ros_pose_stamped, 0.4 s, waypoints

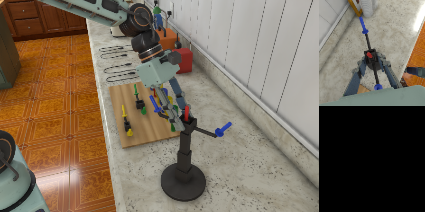R 476 -191 265, 14 -48 -87, -96 -29 1, 39. Base. Camera 101 -559 680, 51 64 -58, 77 -64 -2
pose: {position: {x: 0.4761, y: -0.1915, z: 0.2646}, orientation: {x: 0.776, y: -0.575, z: 0.206, w: 0.158}}
gripper: {position: 0.0388}
base: {forward: 0.0000, left: 0.0000, turn_left: 0.000}

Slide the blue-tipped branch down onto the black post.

pose: {position: {x: 0.4755, y: -0.1906, z: 0.1782}, orientation: {x: 0.776, y: -0.575, z: 0.206, w: 0.157}}
gripper: {position: 0.0295}
